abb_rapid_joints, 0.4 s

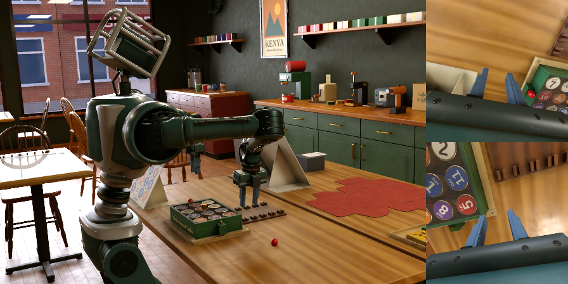R joints 94 32 -113 106 -89 60 -18, 420 -86 107, -1 15 -99, 100 0 0, 40. L joints 109 66 -122 118 -90 74 49, 385 299 151, -1 0 -100, 0 -100 0, 34. Torso joints 435. Base. Camera -385 -1510 621, 42 89 -18, 90 -44 -4
T_ROB_R: MoveAbsJ [94.3,32.2,-113.5,105.9,-89.2,60.5,-18.2], vmax, fine, tool0;
T_ROB_R: g_MoveTo 39.6;
T_ROB_L: MoveAbsJ [108.7,66.2,-122.2,118.1,-89.8,73.6,49.4], vmax, fine, tool0;
T_ROB_L: g_MoveTo 33.8;
Set_torso [434.9];
Set_base [0.0,0.0,0.0];

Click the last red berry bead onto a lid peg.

T_ROB_R: MoveAbsJ [96.8,45.1,-117.0,108.7,-90.6,64.8,-28.2], vmax, fine, tool0;
T_ROB_L: MoveAbsJ [108.9,66.2,-122.1,118.1,-89.6,73.9,49.4], vmax, fine, tool0;
Set_torso [433.3];
Set_base [-0.2,0.0,0.0];
